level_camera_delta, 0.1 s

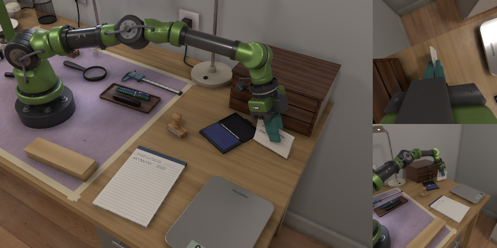R 231 609 633, 31 91 -28, -67 0 -74, 6. Camera 683, 0 67 74, 100 0 0

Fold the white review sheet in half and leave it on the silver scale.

R498500498499499500499
